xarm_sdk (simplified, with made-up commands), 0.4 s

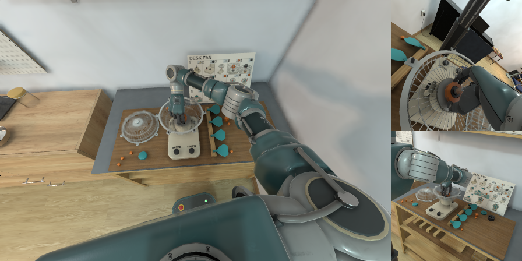R 534 -41 147, 1 -1 -100, -97 26 -1, 50, tips 15 12 124, 24 76 126, 6 78 126, -10 40 66, -21 39 60. Base. Head -14 60. Camera 119 -18 726, 48 -11 -87, -23 -97 0
arm.set_servo_cartesian([534.2, -41.3, 147.0, -179.4, -0.3, -105.0])
arm.set_gripper_position(444)
arm.move_thumb(15.0, 11.8, 124.3)
arm.move_index(23.7, 75.9, 125.5)
arm.move_middle(6.4, 78.1, 125.5)
arm.move_ring(-9.9, 39.9, 65.7)
arm.move_little(-21.5, 39.1, 59.7)
base.move(0.0, 0.0, 0.0)
head.move(-13.5, 60.3)

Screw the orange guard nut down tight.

arm.set_servo_cartesian([535.3, -40.5, 145.1, -179.1, -0.2, -125.5])
arm.set_gripper_position(287)
arm.move_thumb(16.0, 24.7, 123.3)
arm.move_index(23.0, 69.3, 124.7)
arm.move_middle(6.4, 71.9, 124.5)
arm.move_ring(-9.9, 39.9, 62.7)
arm.move_little(-20.5, 39.1, 56.7)
base.move(0.0, -0.1, 0.0)
